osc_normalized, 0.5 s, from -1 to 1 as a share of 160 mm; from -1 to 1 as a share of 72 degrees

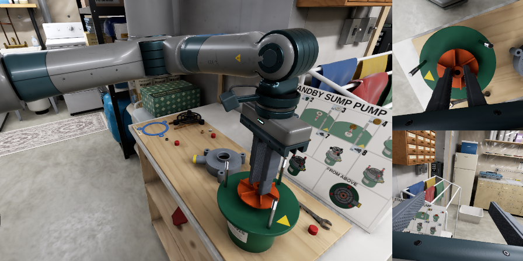R 520 -382 536, 98 19 -7, 18 -98 -3, 128. L 576 -84 174, -1 0 -100, 18 98 0, 23. Base. Camera 298 -293 491, 44 74 -50, 86 -52 -1

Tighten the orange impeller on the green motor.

[0.000, 0.000, 0.000, 0.000, 0.000, 0.000, -1.00, -0.002, -0.001, 0.000, 0.000, 0.000, -0.034, 1.00, 0.000, 0.000, 0.000]
